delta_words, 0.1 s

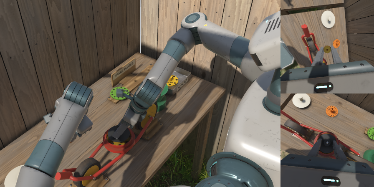R -89 936 871, -45 88 14, 30 0 95, 50. L -250 816 744, -28 91 30, -66 -41 63, 31. Base. Camera 1087, 0 65 76, 100 0 0

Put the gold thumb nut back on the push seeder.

R right 17 up 31 away 4 tipaway 1 ccw 2 tipright 1 L right 32 down 17 away 26 tipnear 4 tipright 3 close 31 B500500500
